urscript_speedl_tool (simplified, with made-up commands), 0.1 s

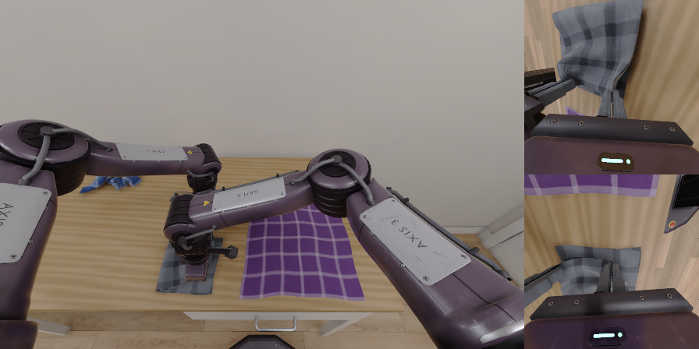R -174 611 214, -10 99 5, 4 5 -100, 4. L -176 610 318, 0 93 -38, -1 38 93, 3. Base. Head 0 45. Camera 1478, 0 71 70, 100 0 0

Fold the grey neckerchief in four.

right: speedl(in_tool([0.048, 0.006, 0.035, 0.02, 0.18, -0.01]), a=5)
right: rq_move(245)
left: speedl(in_tool([-0.043, 0.016, 0.035, 0.00, 0.00, 0.00]), a=5)
left: rq_move(246)
set_base([0.000, 0.000, 0.00])
set_head([0.00, 0.00])
